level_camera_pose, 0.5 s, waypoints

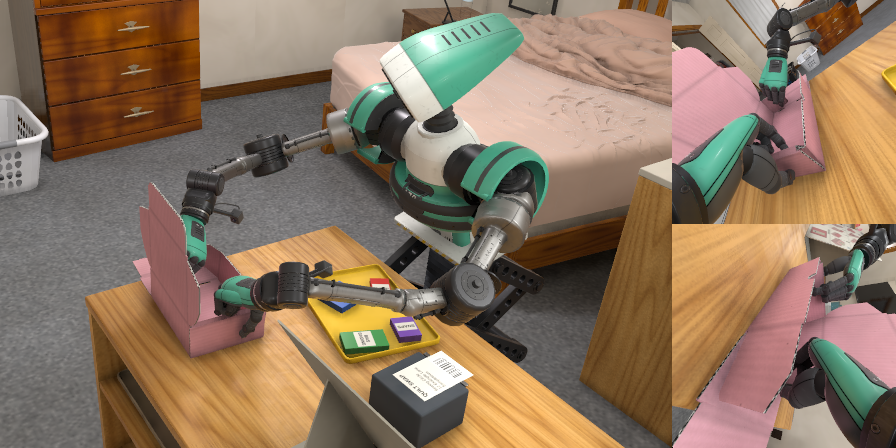R -275 882 1286, -55 79 -28, 44 -1 -90, 0, tips 6 38 123, 18 47 122, 7 45 63, -10 43 55, -22 41 51. L -124 857 1137, -20 97 16, 70 25 -67, 18, tips 10 -22 124, 17 -58 122, 6 -50 71, -11 -45 58, -22 -42 51. Base. Camera 1717, 3 49 87, 100 -7 0
R431721571445579472544499410000t500500500i500500500m500500500r500500500l500500500 L469714534480597516570525433018t500500500i500500500m500500500r500500500l500500500 B500500500

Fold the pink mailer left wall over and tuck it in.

R430722571445579473544500410000t509518494i502490496l501499500 L468716533479597515570526433001t507479495i501505498m500502497r500502500
